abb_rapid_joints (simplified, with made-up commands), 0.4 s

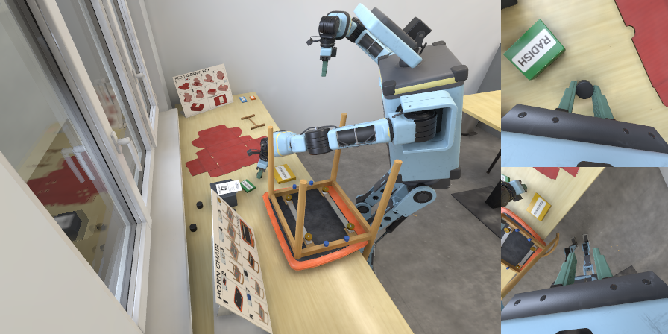R joints 139 40 -88 108 120 -102 73, 387 -168 469, 0 0 -100, -1 -100 0, 32. L joints 93 9 -113 46 84 -50 46, 648 131 18, 27 1 -96, 1 -100 0, 29. Torso joints 474. Base. Camera 320 1180 945, 27 -74 -62, -95 -29 -6
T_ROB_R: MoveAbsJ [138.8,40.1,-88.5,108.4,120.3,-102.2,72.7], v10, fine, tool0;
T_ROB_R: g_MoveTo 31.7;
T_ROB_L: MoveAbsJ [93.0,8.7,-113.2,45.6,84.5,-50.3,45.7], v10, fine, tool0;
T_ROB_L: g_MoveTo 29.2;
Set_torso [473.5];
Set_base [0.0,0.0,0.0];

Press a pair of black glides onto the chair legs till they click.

T_ROB_L: MoveAbsJ [101.4,12.9,-114.5,56.5,86.2,-54.4,50.1], v200, fine, tool0;
T_ROB_L: g_MoveTo 0.0;
